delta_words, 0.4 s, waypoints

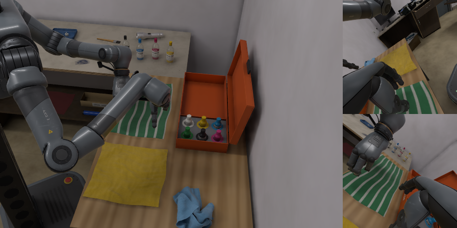R -19 863 944, 0 100 1, 15 -1 99, 96, tips 17 -13 122, 29 106 123, 6 107 125, -13 41 67. L -182 929 1050, -1 100 0, -11 0 99, 36, tips 16 -21 124, 26 -73 125, 6 -73 125, -13 -40 66. Base. Camera 1027, 3 67 74, 100 -4 0

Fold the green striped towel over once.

R left 1 down 1 near 3 cw 1t500500500i500500500r500500501 L right 4 up 1 near 20 cw 3 open 1t500500500m500500500r500500500 B500500524
